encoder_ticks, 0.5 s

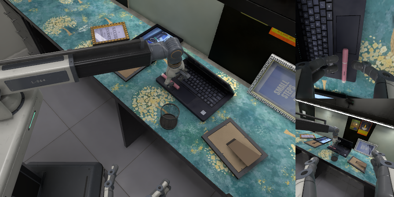R joints 25 98 37 78 -89 -10, 574 -148 344, 46 87 -21, 87 -38 31, 126, tips 0 -75 146, 12 74 147, -12 74 147. L joints 16 88 255 -4 -78 25, 735 388 65, 15 12 -98, -75 -64 -19, 28, tips 0 23 130, 12 -22 131, -12 -22 131. Torso joints 671. Camera 597 -303 908, 0 57 -82, 100 0 0
2329,3163,37,2934,1041,1931,126,0,-75,146,12,74,147,-12,74,147,2234,3048,255,2001,1164,2328,28,0,23,130,12,-22,131,-12,-22,131,671

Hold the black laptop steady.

2329,3163,37,2934,1041,1931,126,0,-75,146,12,74,147,-12,74,147,2237,3008,264,2001,1205,2327,28,0,23,130,12,-22,131,-12,-22,131,671
